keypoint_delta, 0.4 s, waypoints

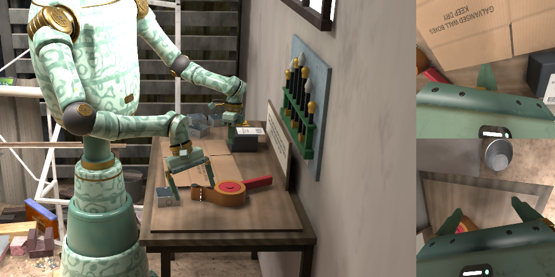R -26 756 1422, 30 94 -17, -90 22 -39, 110. L 105 775 1860, -3 99 -10, 35 11 93, 0. Base. Camera 1693, 1 38 92, 100 -2 0

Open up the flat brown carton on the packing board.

R500500500 L499500500 B487505545
